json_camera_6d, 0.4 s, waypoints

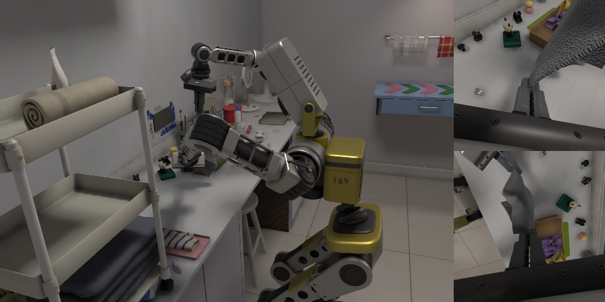R -104 -159 1475, -7 90 43, -93 -22 31, 4. L -148 60 1457, -14 27 95, 99 0 14, 3. Base. Camera 1492, -6 -93 -37
{"right": {"position": [-0.104, -0.159, 1.475], "rotation": [-0.372, 0.374, -0.849, -0.925, -0.218, 0.310], "gripper": 0.004}, "left": {"position": [-0.148, 0.060, 1.457], "rotation": [-0.037, -0.962, 0.271, 0.990, 0.002, 0.142], "gripper": 0.003}, "base": [0.000, 0.000, 0.000]}

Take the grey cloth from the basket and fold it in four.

{"right": {"position": [-0.088, -0.128, 1.493], "rotation": [-0.374, 0.375, -0.848, -0.928, -0.159, 0.338], "gripper": 0.002}, "left": {"position": [-0.161, 0.039, 1.374], "rotation": [0.136, -0.761, 0.634, 0.991, 0.106, -0.085], "gripper": 0.000}, "base": [0.000, 0.000, 0.000]}
